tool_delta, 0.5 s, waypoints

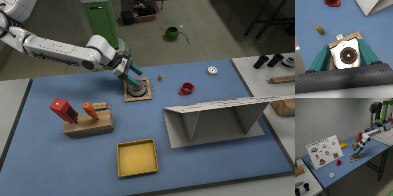R -49 550 444, 69 71 -14, -16 -3 -99, 66. Base. Camera 638, -1 85 52, 100 1 0

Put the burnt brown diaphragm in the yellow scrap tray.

R470506518496506508500 B500500500
